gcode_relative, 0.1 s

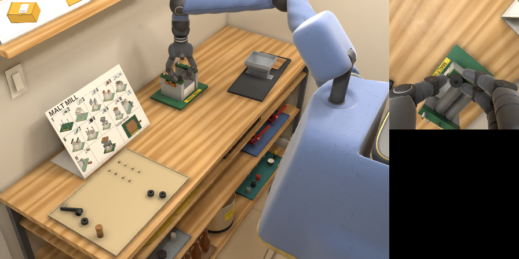R 858 -492 150, 0 1 -100, 83 56 1, 27, tips 0 -25 176, 15 24 178, -15 24 178. Base. Camera -146 1031 1297, 41 -67 -63, -85 -53 1

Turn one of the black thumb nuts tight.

G91 G1 X0.9 Y-0.4 Z0.2 A-0.1 B-0.1 C10.4 S27.2
